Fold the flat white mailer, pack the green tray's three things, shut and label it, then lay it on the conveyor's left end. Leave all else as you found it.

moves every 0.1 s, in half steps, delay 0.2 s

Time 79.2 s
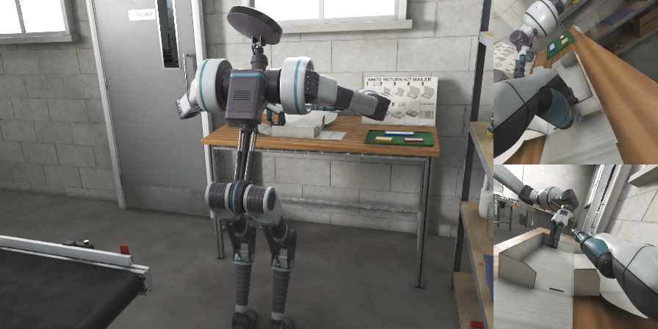C518 R605656895445583496427454550035t572628592i538678619m506690626e650610778 L537656893503600499405504532000t521452652i529436654m507432655e415610852

R487520467e517510466
R482502459e529500453
R477502453m500497503e531502449
R476508450e527506448
R475514452m500498501e522508450
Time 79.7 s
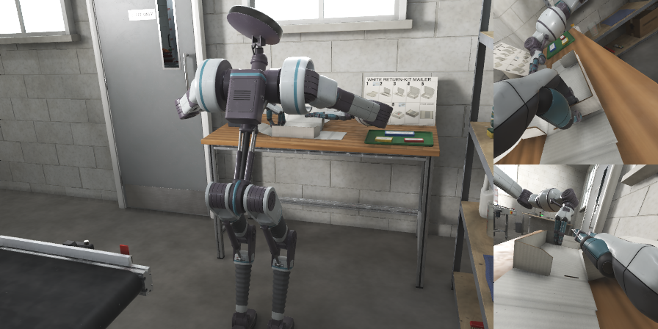C518 R603662887442581495429453553035t572628592i538678619m506690626e652614772 L537656893504600498405504532000t521452652i529436654m507432655e415610852

R476518455m500502497e516510455
R476522455m500503496e513510458
R479524460m500503496
R484528466497500501500
R486526472495500503500
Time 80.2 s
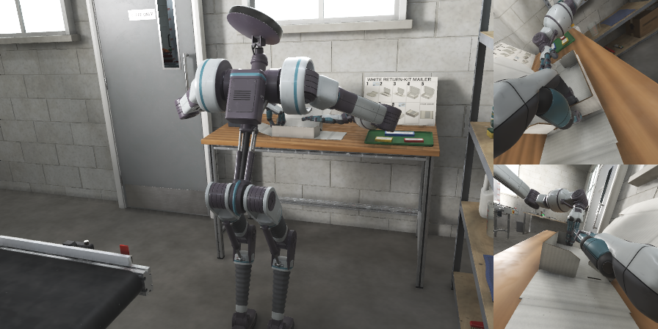C518 R596665874442581495429453552035t572628592i538678619m506690625e659616757 L537656893504600498405504532000t521452652i529436654m507432655e415610852

R488522477492500504500
R493518483492500504500
R494516486m500499501
R495514490495500503500
Rm500499502
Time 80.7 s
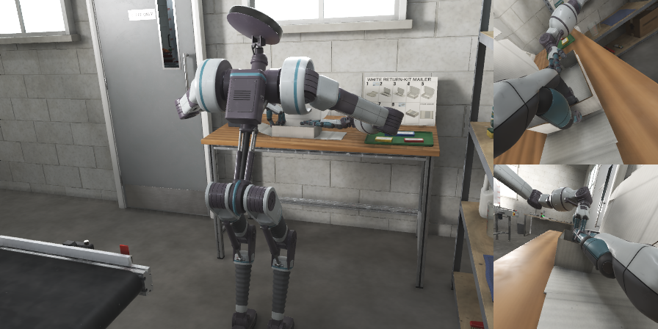C518 R594669868440580493430453555035t572629591i538678619m506691623e659618753 L537656893504600498405504532000t521452652i529436654m507432655e415610852

Rt501499501m500499502
Lt510474490i500515494m499515491
Lt508479492i500512495m500512493
Lt503492498i499505499m500505498
Rm499499501 L501506498500502500500t500500499i499500500m502500500
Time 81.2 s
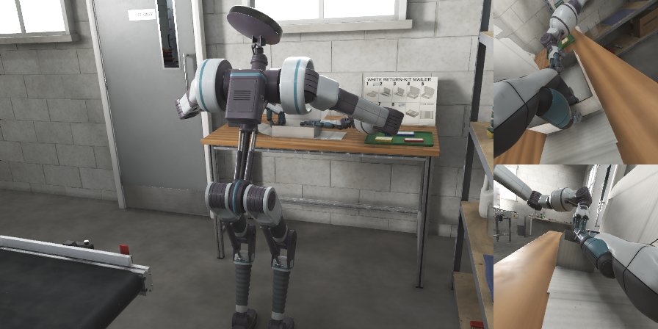C518 R593669868440579492431453555034t572629591i538678619m507690625e659618753 L537656893504600498405504532000t521452653i530436654m505433655e415610852

Rt502499501 L501504498500504500500t500501500i499499500m501499500
L500502500502506501500m501499500
L500500500502506501500t501500500i500499500m501498500
Rt502498501 L502498501500504500500t501502500i500497500m500497500
L501496503500504500500t501506500i500491500m500493500
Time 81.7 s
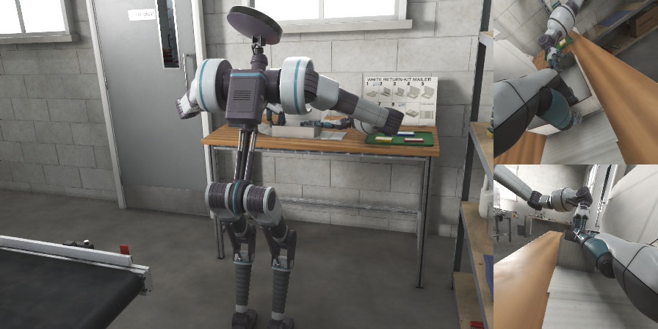C518 R593669868440579492431453555035t574628591i538678619m506689626e659618753 L537656893503600499407503535002t521455653i529434655m508431655e416610852

Rt500499502 L501490503500504500500t501511500i500484500m499491500
Rm500501500 L500476500500504500500t500511501m499490500
L500460500t500507501i500492500
Rt499500501 L496450505499500497500t500502500m499496499
Rt500499501m500497503 L489450509497500495500e489480503
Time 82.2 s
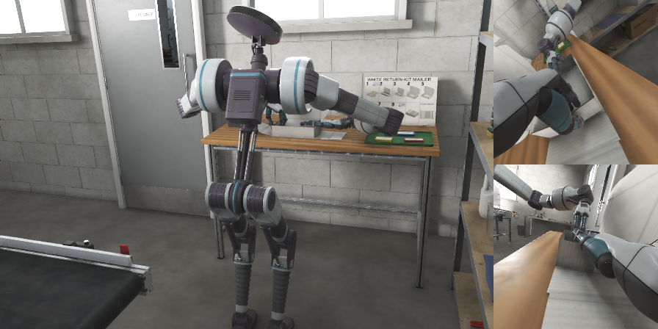C518 R593669868440579492431453555036t574627592i538678619m506690625e659618753 L537652893503600499408503539026t522466653i529419655m507420655e417609853

Rm500496504 L473462521493498487500e473488494
Rt500499501m500497502 L456472532492496479500
Rt499500501m500501498 L439484542489494474500
Rm500503496 L433490546487494469500
L431496547485494466500
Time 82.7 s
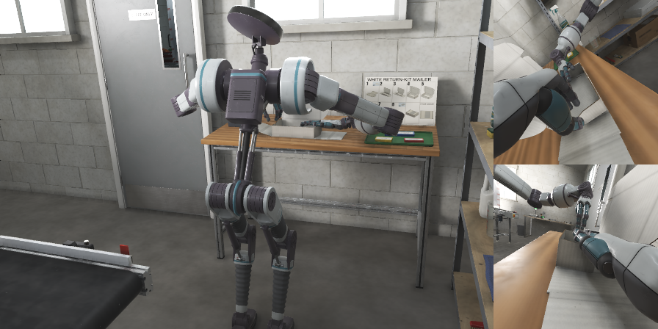C518 R594669868440579492431453555034t573628592i538678619m506687629e659618753 L531640897515599495408516537028t522466653i529418655m506418654e411606852

Rm500502498 L431498547487494467500e463524470
L433504546487492467500e471524472
Rt499500501 L438514544487492467500e481532473
L441532540489492467500e489540474
L447546534489492469500e498544474
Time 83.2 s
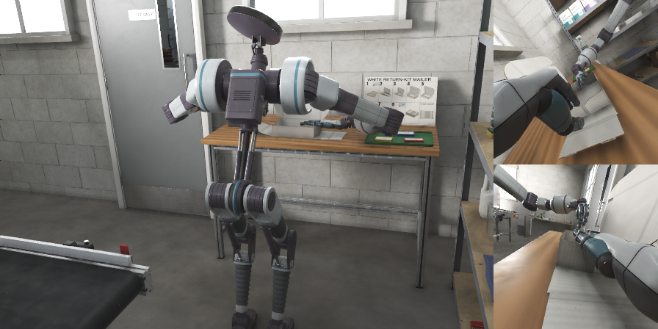C518 R593669868440579492431453555035t573628592i538678619m506691624e659618753 L512639910549586485418551527028t522466653i529418655m506418654e399614841

Rt501499501 L460544527491494474500
Rm500499501 L473534519493496481500
L487522508497498491500
Rm500499501 L497510503
Rt500499500
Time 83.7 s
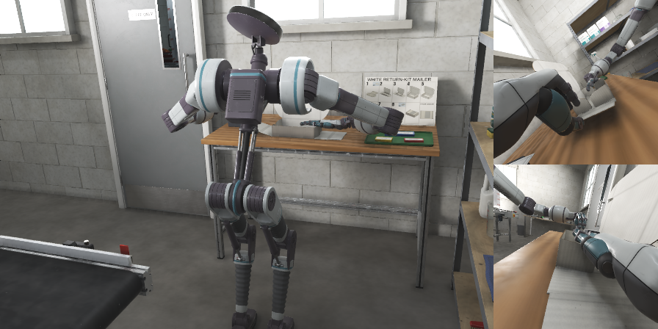C518 R593669868440579492431453555035t573628592i538678619m506690625e659618753 L503646916566573482430568519028t522466653i529418655m506418654e400622837

Rm500500501
Rt499499501
Rt501499501m500499501
Rt503498501m500501499
Rm500501499 L501502503
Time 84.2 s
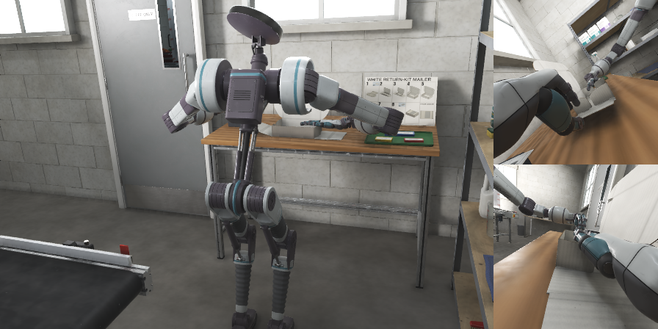C518 R593669868440579492431453555036t572628591i538678619m506690625e659618753 L502647916566573482430568519028t522466653i529418655m506418654e400623837

Rt499500501m500499500
Rt504498501m499500500
Rt503499501m500501499
Rt502499501m500499501
Rt498500502 L503510499
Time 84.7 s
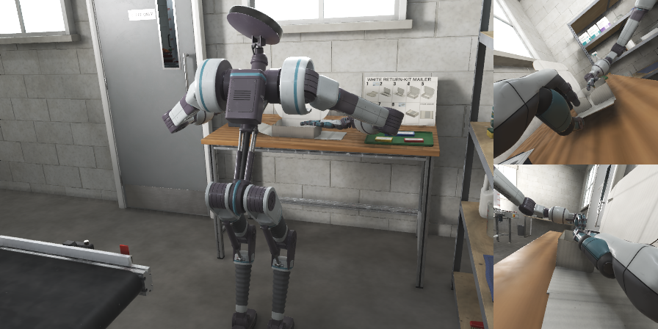C518 R593669868440579491431453555037t575627591i538678619m506691624e659618753 L503647916566573482429568519028t522466653i529418655m506418654e400623837

Rt495501502 L507528498
Rt495501502 L514536494
Rt496501502m499500500 L522528490
L527510487
L529484488e497494503
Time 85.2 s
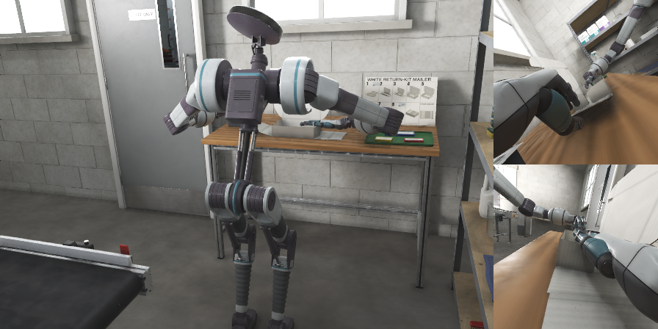C518 R593669868440579492431453555035t572628592i538678619m507689626e659618753 L505652915566573482430568519028t522466653i529418655m506418654e402625836

Rt499500501 L531460489499500502500
Rt499500501 L536442486501500504500
L543434484503500505500
Rt497501501 L548432481502500507500e497470516
L555440477503500511500
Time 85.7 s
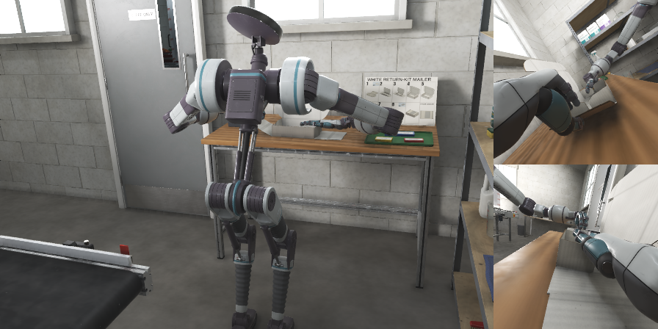C518 R593669868440579492431453555035t573628592i538678619m506689626e659618753 L513643911564575483428567519029t522467653i529418655m506418654e401624837

Rt496501501m500500499 L563446474504500514500
Rt495501501 L570458470505500516500
Rt499499501 L577466469505500516500t500498500e524470531
L574480471504500514500e529476528
Rt503498501m501501500 L567494473501500509500e529490522
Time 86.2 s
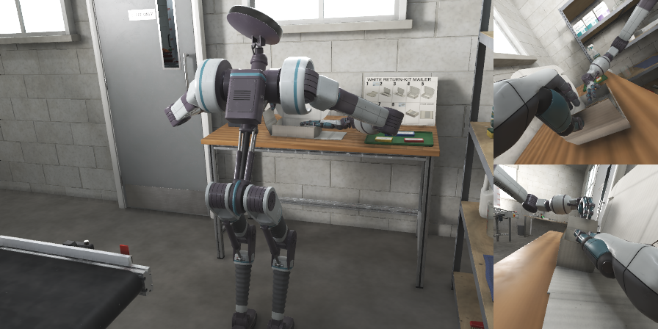C518 R593669868440579492431453555034t569629592i538678619m506689625e659618753 L530629904554583486420556522029t521467653i529418655m506418654e403616843

L558506476
Rm500500501 L548516480499500497500
Rt502499500m500498502 L541524483499500489500t500498500
L536540484495500482500
L524548489493502477500
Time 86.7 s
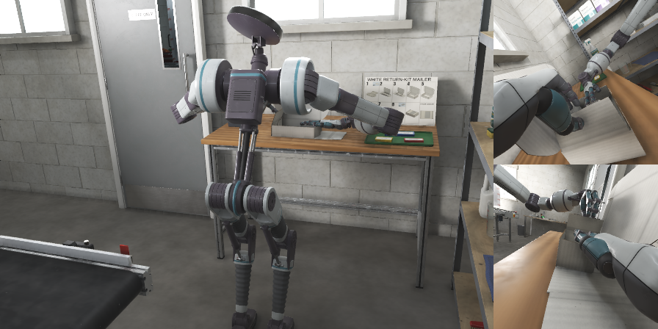C518 R593669868440579492431453555035t571628592i538678619m507690625e659618753 L546629898550585486418552522029t521467653i529418655m506418654e411614848

Rt503499501m499500501 L508548496493504477500
Rt504499501 L482528509495504477500e503540476
Rt502499501m499500501 L451496522493504477500t501500500e486524477
Rt499500501m499499501 L425476533492502479500t501503501e475512480
Rm499497503 L410476539495502484500t500504501e472502483
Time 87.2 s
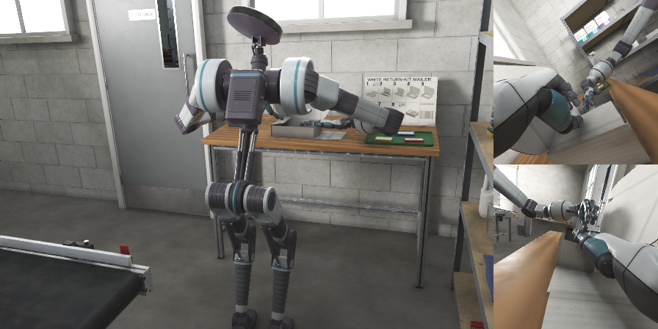C518 R594669868440579492431453555035t574628591i538678619m506690626e659618753 L548637897565573480430568522024t521462653i529418655m506418654e415627842

L406482540497506489500t500505501e475492492
Rt500499501m500499500 L405494537498510493500t500503500e481484500
Rm500501498 L407510536499510497500t500501500e486484504
Rt499499501m500503496 L411526537e487490500
L425542533499504502500e494496500
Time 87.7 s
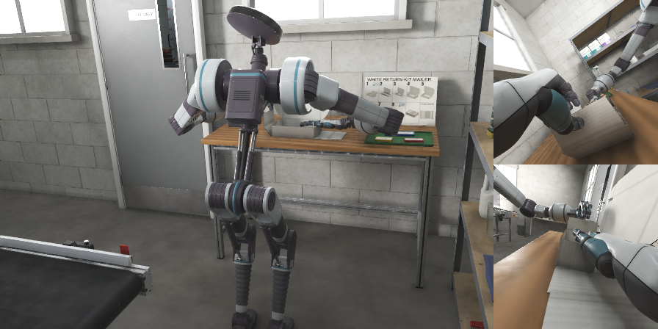C518 R593669868440579492431453555034t573628591i538678619m506687629e659618753 L523632906572564474440577522029t521467654i529418655m506417654e408627839

Rt498500502 L451550522e503502499
Rt502499501 L475544513e504506499
Rt501499501 L489524507
Rt500499501m501500500 L495508503
hold
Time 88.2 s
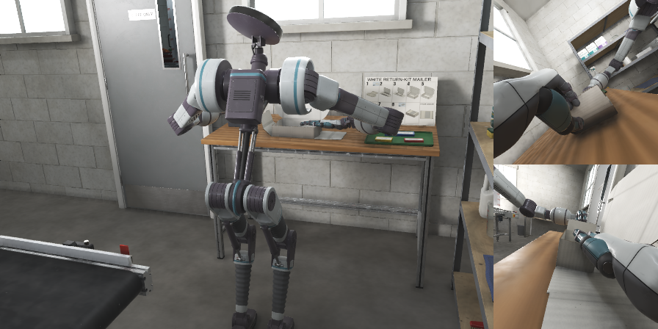C518 R593669868440579492431453555035t572628592i538678619m506690625e659618753 L509642911572564473440577523029t521466654i529418655m506417654e407627838

Rt499500501 L500502500
Rt501499501 L502500501
Rm499500501 L523504493
Rt499500501 L550506480
Rt501499501 L575504469e516516497
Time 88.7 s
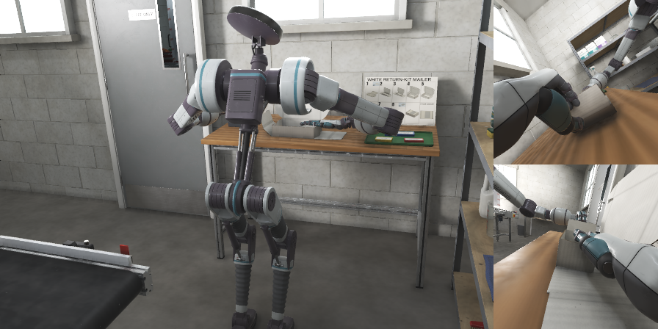C518 R593669868440579492431453555035t572628592i538678619m507690625e659618753 L510642911571564473440576524029t521466654i529418655m506417654e407627839

Rm499500500 L587498462e519512500
Rt499500501m500501499 L589496463502500507500e519504506
Rt498500501m500501498 L582498467505500516500
L563502474509498524500
Rm500498502 L541506482512498529500
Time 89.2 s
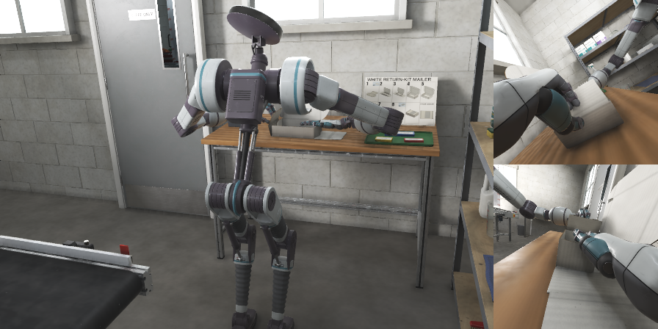C518 R593669868440579492431453555036t572628592i538678619m506692624e659618753 L531642902568568473437574525029t521466654i529418655m506417654e412630839

R498512499t498500501m500499500 L524508491513500531500i501499500
Rm500502497 L516510495515500534500
Rt498500501m499503496 L514512496515500534500e500452527
L511512497513500533500m500500501e504452528
Rt499500501m499504494 L509514499513500533500e509456526
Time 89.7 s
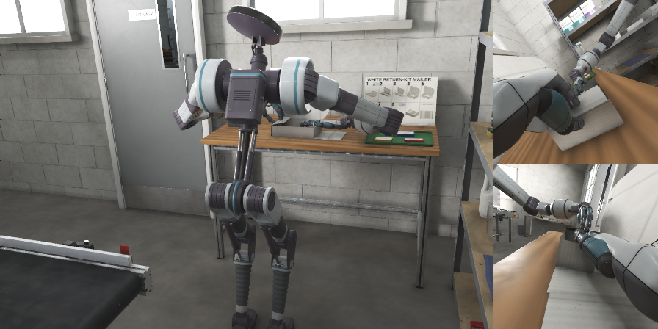C518 R593669868440580492431453555032t569629592i538678619m507686630e659618753 L539644899546587482419550531028t522466654i530418654m506418654e413622845

Rm500504493 L509514499515500534500
Rm500504493 L509514499514500536500
Rt501499501m500505491 L507520498512500535500
Rm500506490 L506528500511500533500
Rm500505490 L504532501511500531500
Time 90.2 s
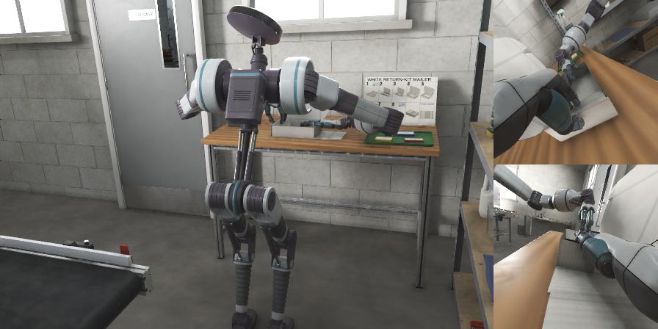C518 R593669867440579492431453555033t569629592i538678619m506688629e659618753 L540648898517598494408518536029t521466654i530418654m506417654e416610852

Rt499500501m500503492 L502532501509500524500i499500500
Rt498500501 L499528502505500516500m499502500
Rt497500501 L497520501m499502500
Rm501500501 L499510504i500501500m500503500
Rt499500501m501499503 L497508503i500502500
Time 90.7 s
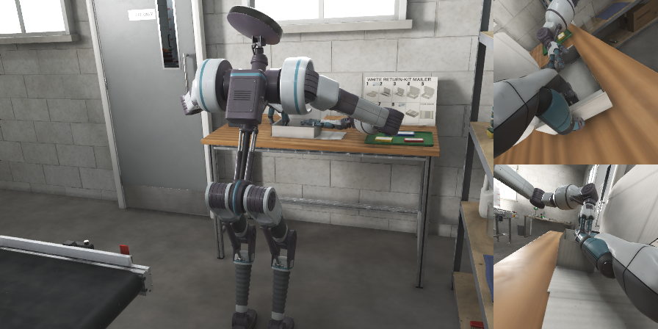C518 R593669867440579491431453555036t570629592i538678619m506694616e659618753 L540654898496600502407495536030t521466654i530417655m505416655e422605856

Rt499500501m501499504
Rt498500501m500499504 Lt500498500i500501500
Rt498500501m500499504 L496508505t500494500m500501500
Rm500498503 L496508507499502502500i501500500
Rt499500501 L493510508499504502500t500499500i500501500
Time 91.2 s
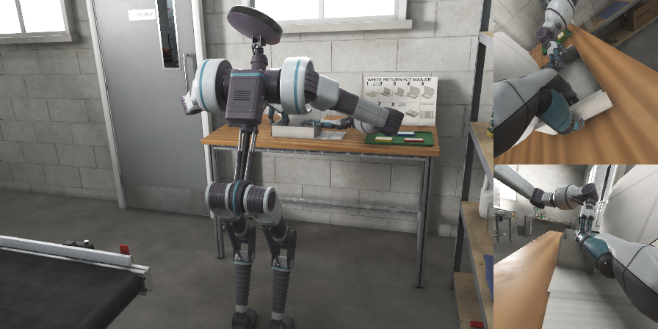C518 R593669867440579491431453555036t568629592i538678619m507693620e659618753 L540655898496600502407495536029t522466654i530417655m506416655e423606856

Rm499499502 L493510510500504500500t500492497i500508498m500506498
Rm499500501 L493510510t501482494i499515496m500510497
L493510510497502497500t502473490i499521494m501512496
Rm500497504 L493510510494502492500e491504495
Rm500496505 L496508507494500486500i500516495
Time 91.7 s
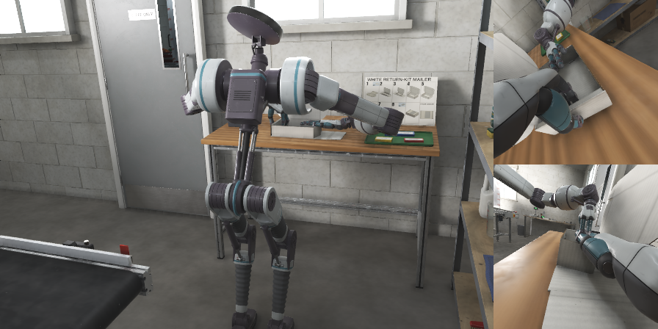C518 R593669867440579492431453555035t568629592i538678619m506692623e659618753 L539655899497600501408497539021t522460653i529420654m506419654e423606856

Rm500496505 L496508507493498483500
L498508506491500482500
L501506504491500481500
L501502503491500481500t502483494i500512496m500505499
Rm500501500 L502502501491500481500
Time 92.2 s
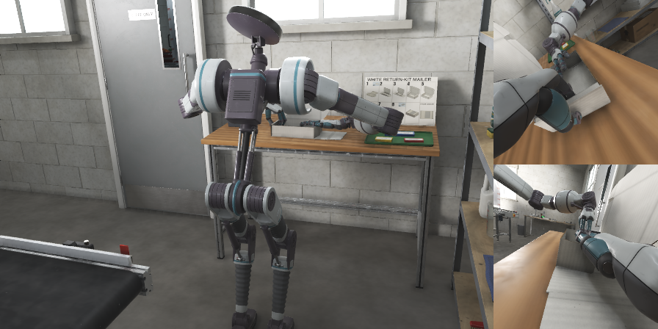C518 R593669868440580492431453555032t567630592i538678619m506688628e659618753 L538656900510599495409511539008t522453650i530426653m507424652e420609854

Rt500499501 L502504501491500481500i499513496m500506498
Rm500501499 L502504501493500483500i499514495m500507497
Rm500502498 L502504501494500486500
Rt500500501 L504502501497500495500
Rm499501499 L506502500503500505500
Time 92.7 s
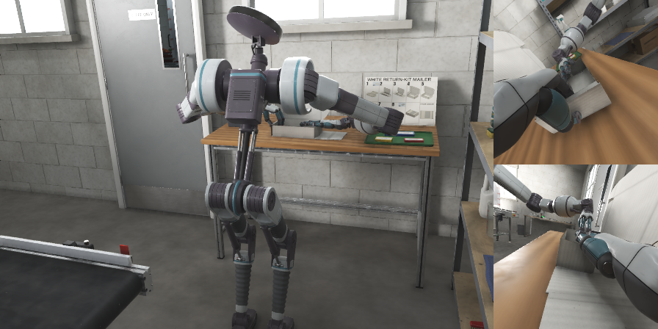C518 R593669868440580492431453555033t567629592i538678619m506689627e659618753 L538656900526596489412528538008t522452650i529425653m506424653e417615850

Rm499500500 L509504499507500517500
Rt498500500 L509504497511500526500e514464521
Rt499500500m500499501 L511506497513500531500e519460525
L509508497513500531500e524464524
Rt498500501m500499500 L509510497513500531500
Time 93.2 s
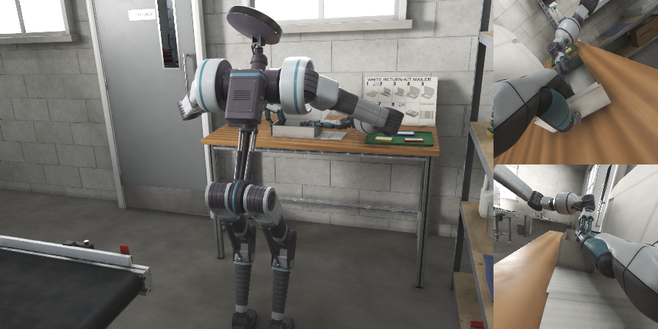C518 R593669867440580492431453555033t567630592i538678619m506690626e659618753 L538656900512599495409513539007t522452650i530425653m506424653e418611852

Rm500501498 L509512499513502531500
Rm500502496 L504512499510502522500
Rt498500501m500503495 L502512501503500509500
Rm500503494
Rm500504493
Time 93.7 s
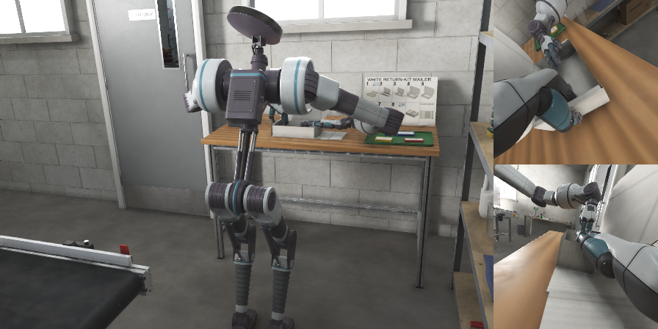C518 R593669867440580492431453555031t566630592i538678619m506686631e659618753 L539656900488599506409487539008t522454651i529427652m506426652e425603858

Rm500504493 L499512502499500502500
Rm500502494 Lt501489497i500507498m500504499
Rm500504493 L497512501498500499500t500498500i500501500m500501500
Rm500505492 L497510501497500497500t500501500i500499500m500499500
Rm500501500 L497508503497500495500
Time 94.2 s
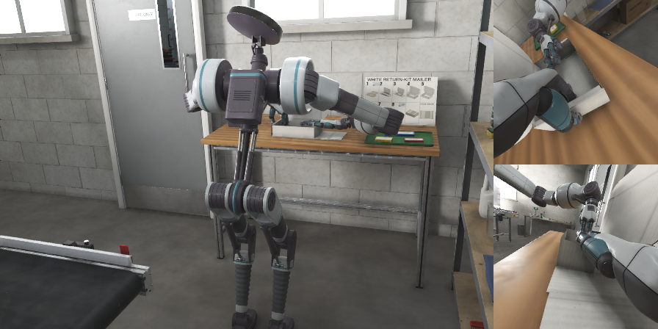C518 R593669867440579492431453555033t565630592i538678619m506690622e659618753 L539656900488599506409486539008t522455651i530427652m506426652e426603858

Rm500498504 L499506504497500495500t500500499i500499500m500499500
Rm500496506 L499500502497500495500i500499500m500499500
Rt499500500m500497505 Lt500502500i500497500m500497500
L502498501499500496500t500502500m500497500
Rm500499503 L499488502496500492500i500498500
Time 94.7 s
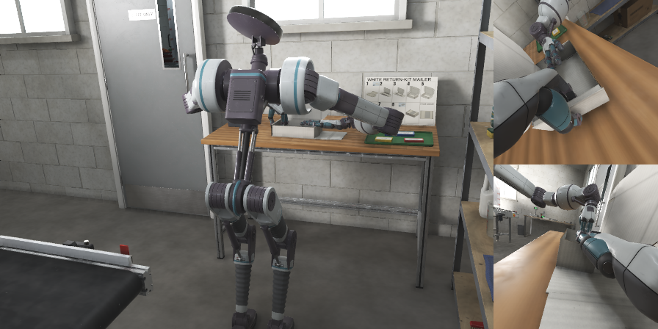C518 R593669868440580492431453555034t565630592i538678619m506691622e659618753 L538656900491600504408491539013t521456651i530424653m506424652e425604857

Rm500499502 L491462501493500483500i500501500m500501500
Rm500500501 L487438500491500481500t500503501i500500501m500500501e469490492
Rm500498502 L489424501t500505501i500498501m500498501e479474502
Rt499500501 L492428504497500497500t500505501m500497501e492472506
L487462507498500499500t500504501i500498501m500498501
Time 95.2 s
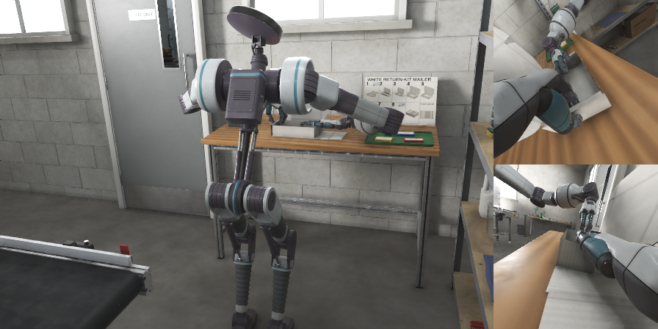C518 R593669868440580492431453555033t565630591i538678619m506690625e659618753 L537646900503600499408503539018t521460652i530422654m506421653e420604856

Rm500499502 L482494511t500503501i500498501
Rm500500501 L487512508t500503501m500499501
Rm500499502 L494516505i500499500
Rm500500501 L502524501
Rm500500499 L502530501
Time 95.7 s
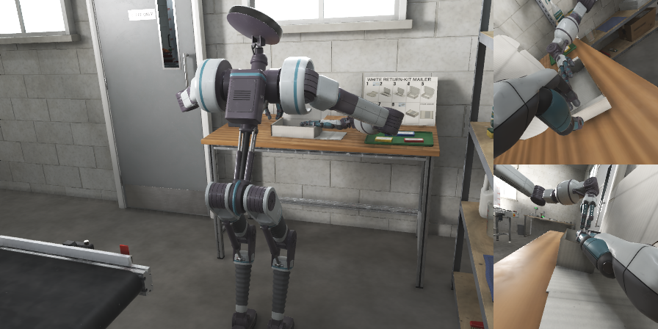C518 R593669868440580492431453555032t565630591i538678619m506689627e659618753 L534640901504600499408504539027t521465653i530419655m506418654e417600856

Rm500501499 L502530501
Rm500495505 L497534501m499498501
Rm500502497 L497532503m499497503
Rt499500501m500503495 Li500499500m499496504
Rm500506492
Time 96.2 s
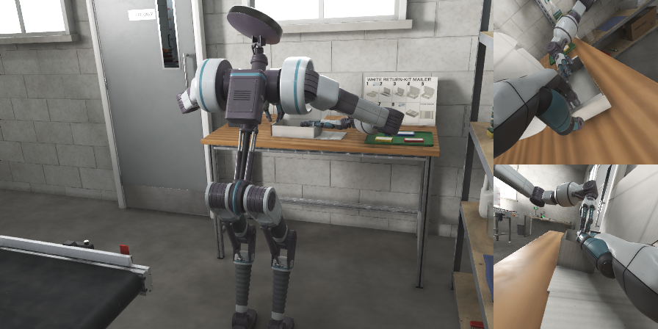C518 R593669867440580492431453555030t565630592i538678619m507685632e659618753 L535644901505600499408505539026t521466653i530419654m506422651e418603855

Rm500505492 Lm500493505
Rm499505492 Lm500493506
R503506505503500499500t500500501m499505492 L499522504m500492506
R507490511512502495500t500499501m499504492 L504508501m500491507
R512470516521502492500t501499501m500504492e515482486 L509504499m500489507
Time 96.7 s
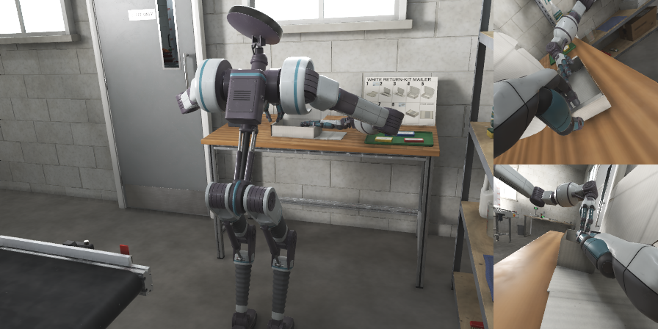C518 R593669867440580492431453555032t566630592i538678619m506687629e659618753 L535643901505600499408505539026t521466653i530418654m506422651e417603855

R516446516524502489500t503499500m500502496e522468484 L516512497m499489506e511496505
R518426510521502481500m501500501 L516524495
R515410500514500475500t504499499m501497505 L512534495501500504500m499488505
R512400495507498471500t503499499m500498503e532422491 L509546499m499485505
R510398495504498468500m500499501e530414497 L508556500m499482507
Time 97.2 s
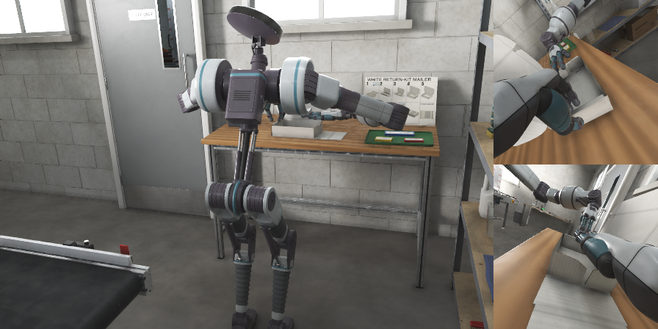C518 R597656870451587508425453547035t570629592i538678619m506691623e664612749 L537643900504600499408504539025t521466653i530418654m506424653e419602856

R510406495502498467500e523420499 L505562504498500506500m498478509
R509422497500498473500e516438501 L503566505m498474511
R508444502500500481500e510456503 L500566506m498471513
R506478506 Lm498467515
L498562508m497464517
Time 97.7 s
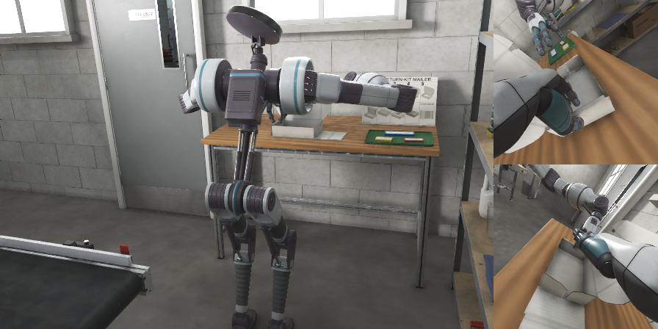C518 R601630867477597512414474545035t572628592i538678619m506689625e671592748 L539645899505600501408504539022t521466653i530418654m506431645e421603856

Lm497463517
Lm497461516
Lm497460516
Lm497459516
R502508513 Lm497459516
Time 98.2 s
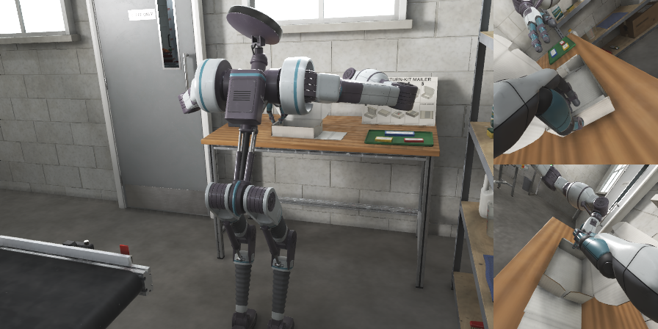C518 R601628867479597512414476545035t573628592i538678619m506689625e671589748 L539646899505600501408504539022t521466653i530418654m506430645e420603856

R503510516 Lm497458516
R505512518 Lm497458516
Lm497457516
R505508512
hold
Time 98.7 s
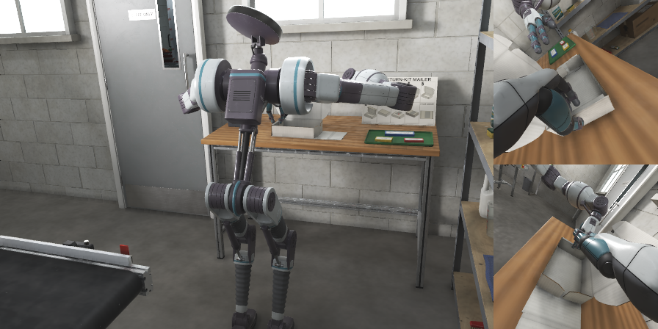C518 R601629869479597511414476545035t573628592i538678619m506689625e671590749 L539646899505600501408504539023t521466653i530418654m506428644e420604856

Lm496457516
hold
L503546505
L505526506
L507508504
L508492500m499484506
L504466499m502520497
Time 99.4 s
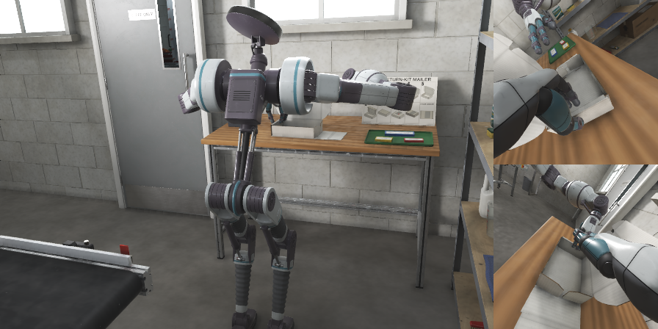C518 R601629869479597511414476545035t573628592i538678619m506689625e671590749 L538647900503600500408503539039t521466653i530418654m504396659e420603856

L499478496m503525496
L499506497m502521495
L499532502e501506498
L499550502m500506499e499512496
L497552503
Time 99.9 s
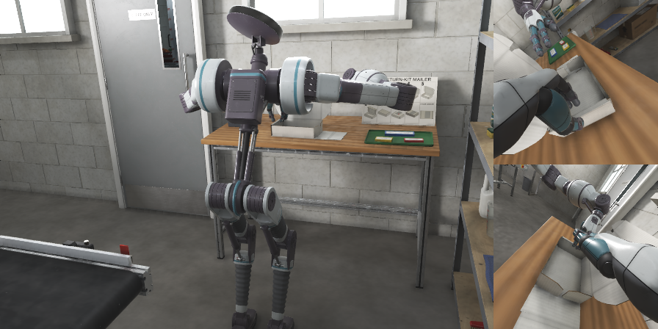C518 R601629869479597511414476545035t573628592i538678619m506689625e671590749 L539646900502600499408502539030t521466653i530418654m506416655e422603857

L496538499
hold
hold
hold
hold
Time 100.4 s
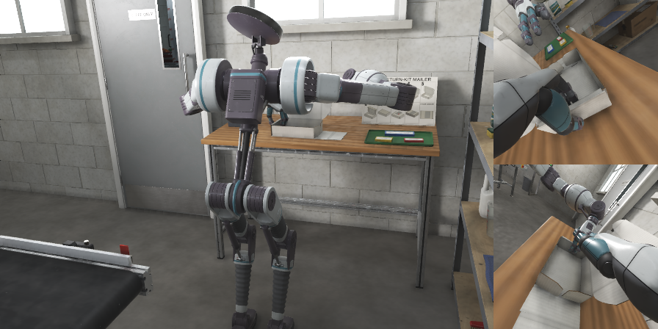C518 R601629870479597511414476545035t573628592i538678619m506689625e671590749 L539653900502600499408502539028t521466653i530418654m506418655e421606856

Rt507496502i499496504m500499501
Rt525472518i497485516m500489511 L500502500
Rt523436541i495473524m500470522
Rt492403556i494462527m500459523
Rt437390545i495472517m500456517
Rt432419523i497480510m500470508
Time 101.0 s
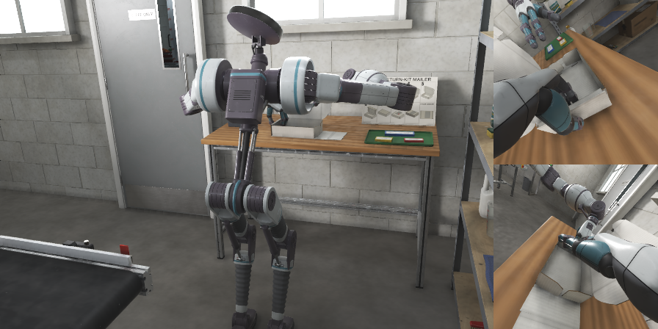C518 R601629870479597511414476545055t598587619i534658639m506669642e671590749 L539653900502600499408502539028t521466653i530418654m506418655e421606856

Rt451460504i499490504m500483503
Rt482481496
Rt489496498i500494502 Lm500501500
R509506497499500497500t493501499i500492501m499496500 Lt500497500i500504500m500505500
R521514494496500492500t495508500i500490501m499492500 Lt500496500m500505500
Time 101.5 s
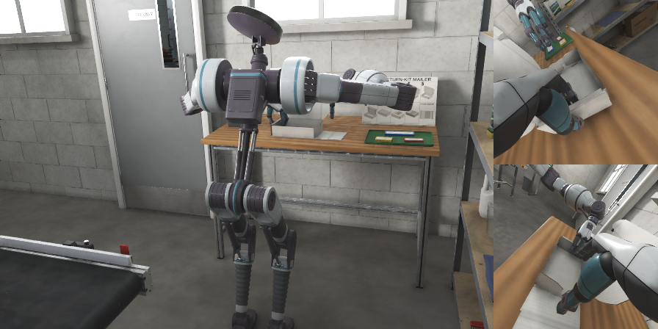C518 R601630870478597511414476545119t528490653i530630653m506630654e671590749 L539653900502600499408502539028t521466653i530418654m506418655e421606856

R532522491493502487500t499510500i500489500m500490500 L501500503t500495500i500505500m500505500
R537526489493502487500t500511500i500490500m500489500 Lt500496500i500505500m500505500
R540526487493502487500t500511500i500490500m500489500 Lt500496500i500505500m500505500
R542526488492502485500t500511500i500490500m500489500e504488493 L502500501500502500500t500496500i500505500m500506500
R537526490492502487500t500511500i500489500m500489500e503488497 L501500503t500496500i500505500
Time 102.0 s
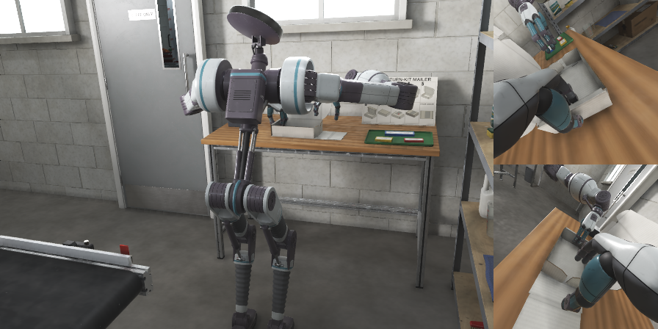C518 R609635867487599507413485547093t522502653i530614654m506618654e671589748 L539653900502600499408502539016t521461653i530424655m506425655e422606856

R530526492493502489500t500511500i500489500m500489500e502492501 Lt501494498i500503499m500502499
R516530497496500492500t500511500i500489500m500489500 L499502502t502484494i500509496m501505496
R499532504499500496500t500510500i500489500m500489500 Lt503475491i500513494m501508496
R487534507t500509500i500489500m500489500 L501500503t502476491i500514494m501508496
R487534507t500508500i500489500m500489500 Lt502476491
